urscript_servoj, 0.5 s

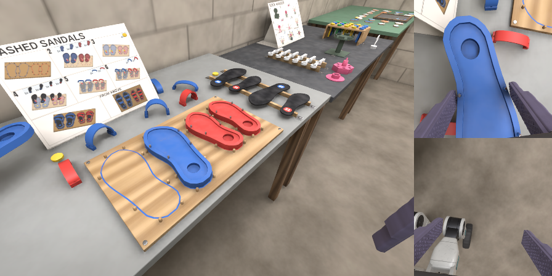R joints 115 67 -97 127 -73 97 -120, 339 -270 120, 0 0 -100, 0 -100 0, 128. L joints 96 108 -77 91 -77 99 -26, 296 596 127, 22 -19 -96, -23 -96 14, 84. Torso joints 278. Base. Camera 151 23 435, 72 20 -66, 26 -96 0
servoj([2.0013, 1.1752, -1.6951, 2.2231, -1.2721, 1.6875, -2.0868]) # right
rq_move(0) # right
servoj([1.6837, 1.8832, -1.3487, 1.5941, -1.3479, 1.7341, -0.4479]) # left
rq_move(88) # left
set_torso([0.278])
set_base([0.000, 0.000, 0.0000])

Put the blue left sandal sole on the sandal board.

servoj([2.0011, 1.1764, -1.6952, 2.2236, -1.2726, 1.6870, -2.0874]) # right
servoj([1.6167, 1.7029, -1.3882, 1.7427, -1.2430, 1.7420, -0.8521]) # left
rq_move(106) # left
